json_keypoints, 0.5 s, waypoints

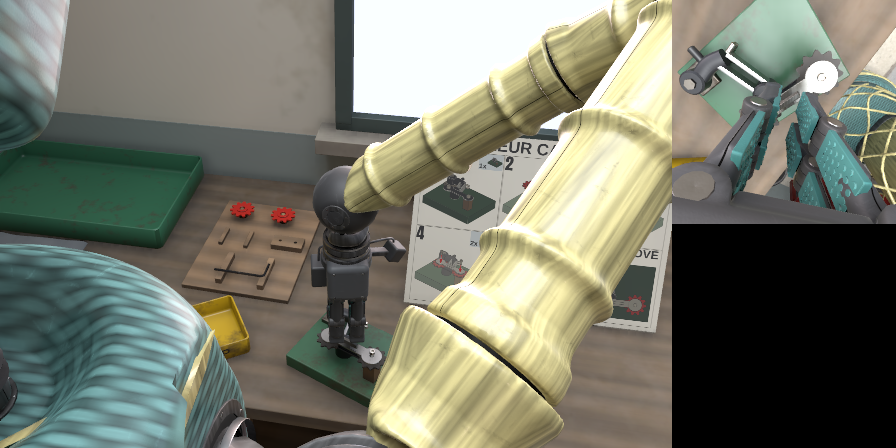R 554 -149 117, 0 0 -100, -98 -20 0, 17. Camera -182 -251 897, 77 12 -62, 15 -99 -1
{"arm": {"points": [553.8, -148.9, 236.7, 571.7, -145.0, 116.7, 535.4, -152.5, 116.7]}}

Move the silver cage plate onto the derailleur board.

{"arm": {"points": [554.0, -156.7, 221.9, 570.1, -164.4, 101.8, 536.4, -149.0, 102.0]}}
